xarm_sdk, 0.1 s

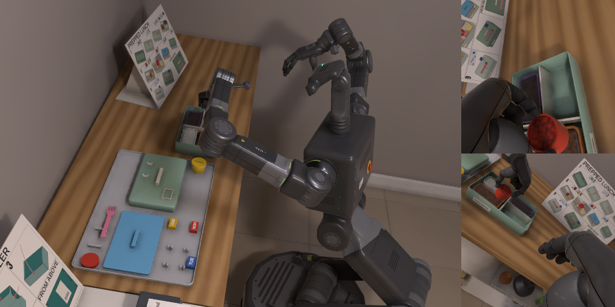R 311 -275 282, 0 -1 -100, 94 34 0, 96, tips 15 -12 123, 21 106 124, 4 106 125, -13 107 122, -28 104 102. L 556 -43 120, -4 18 -98, -67 72 16, 27, tips 15 -18 124, 15 -74 125, 6 -45 63, -10 -42 56, -22 -42 51. Base. Camera -129 1528 1321, 27 -73 -62, -89 -44 12
right.set_servo_cartesian([311.0, -274.7, 281.9, -179.9, 0.3, 109.8])
right.set_gripper_position(850)
right.move_thumb(15.0, -12.1, 123.1)
right.move_index(21.1, 105.7, 124.2)
right.move_middle(4.0, 106.3, 125.3)
right.move_ring(-12.5, 106.7, 121.6)
right.move_little(-28.1, 104.4, 102.2)
left.set_servo_cartesian([555.6, -42.9, 119.6, 170.7, 5.2, -137.8])
left.set_gripper_position(236)
left.move_thumb(15.3, -18.0, 123.9)
left.move_index(15.5, -74.5, 125.2)
left.move_middle(6.2, -44.7, 63.0)
left.move_ring(-10.0, -42.0, 56.3)
left.move_little(-21.9, -41.9, 50.8)
base.move(0.0, 0.0, 0.0)

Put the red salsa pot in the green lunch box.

right.set_servo_cartesian([311.1, -274.6, 282.0, -179.9, 0.3, 109.8])
right.move_thumb(14.9, -12.0, 123.1)
left.set_servo_cartesian([571.5, -88.8, 116.8, 170.3, 6.5, -129.6])
left.set_gripper_position(100)
left.move_thumb(16.2, -32.6, 121.4)
left.move_index(17.3, -59.7, 122.2)
left.move_middle(6.2, -44.2, 63.6)
left.move_ring(-10.4, -41.5, 56.9)
left.move_little(-21.2, -41.1, 51.4)
base.move(0.0, -0.2, 0.0)
